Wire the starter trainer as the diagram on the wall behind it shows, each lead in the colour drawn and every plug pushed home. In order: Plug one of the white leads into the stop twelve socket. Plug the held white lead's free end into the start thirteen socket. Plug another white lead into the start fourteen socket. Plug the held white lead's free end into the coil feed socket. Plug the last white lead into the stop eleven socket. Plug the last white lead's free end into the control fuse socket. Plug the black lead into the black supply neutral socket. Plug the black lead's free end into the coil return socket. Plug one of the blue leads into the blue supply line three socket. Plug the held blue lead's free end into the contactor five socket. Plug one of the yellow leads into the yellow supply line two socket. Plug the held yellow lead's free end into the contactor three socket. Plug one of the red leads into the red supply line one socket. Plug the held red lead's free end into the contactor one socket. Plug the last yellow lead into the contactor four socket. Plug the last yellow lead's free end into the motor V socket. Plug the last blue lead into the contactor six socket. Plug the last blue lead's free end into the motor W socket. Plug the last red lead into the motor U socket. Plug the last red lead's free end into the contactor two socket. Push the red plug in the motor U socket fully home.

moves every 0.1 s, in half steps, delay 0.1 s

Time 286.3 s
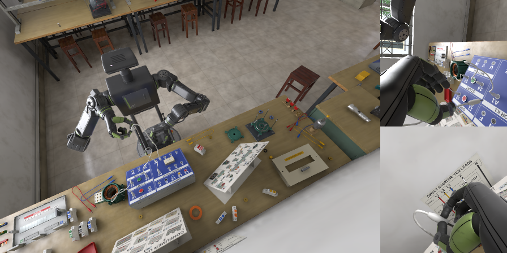C560 R434656334596524483483500401000t519535606i520554608m506545563r490543556l478542551e345700347 L449719354489581442598500481025t515473625i521433625m504433625r488432622l472430609e509723423

hold
hold
hold
hold
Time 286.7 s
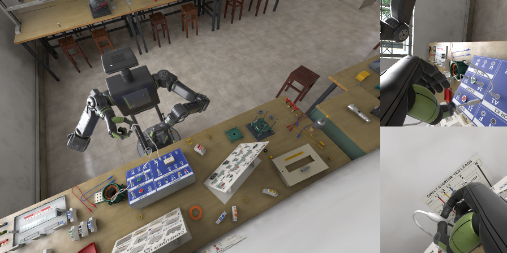C560 R434656334596524483483500401000t518535606i520554608m506545563r490543556l478542551e345700347 L449719354489581442598500481025t515473625i521433625m504433625r488432622l472430609e509723424

hold
hold
L496536489496500501500
L492574473493500503500
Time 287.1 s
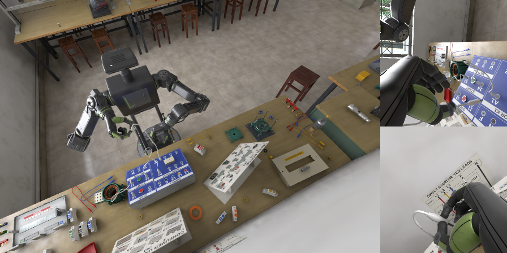C560 R434656334596524483483500401000t518535606i520554608m506545563r490543556l478542551e345700347 L448721353488580441598500481025t515473625i521433625m504433625r488432622l472430609e509725424

L492588467491500504500
R499498503 L492578467493500503500
L492562467494500502500
L490544467494500502500
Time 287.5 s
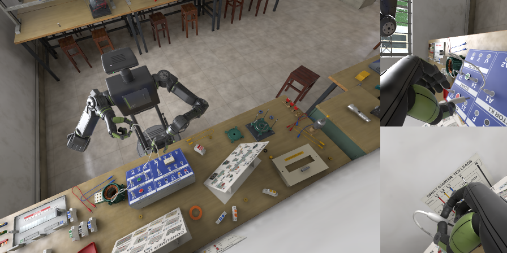C560 R434656334596524483483500401000t518535606i520554608m506545563r490543556l478542551e345700347 L447739345487577438598501481025t515473625i521433625m504433625r488432622l472430609e507736425

L490528467
L492516467
L494506479
hold
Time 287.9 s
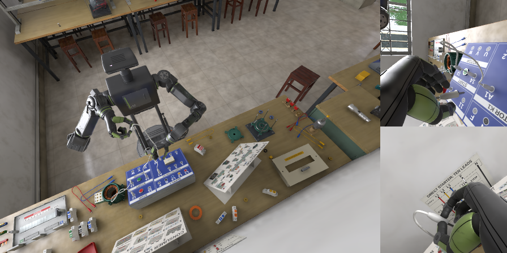C560 R434656334596524483483500401000t518535606i520554608m506545563r490543556l478542551e345700347 L445743338486576437598502481025t515473625i521433625m504433625r488432622l472430609e503738422

hold
hold
hold
Lt500494500i500505500m500505500r500505500l500505500
hold
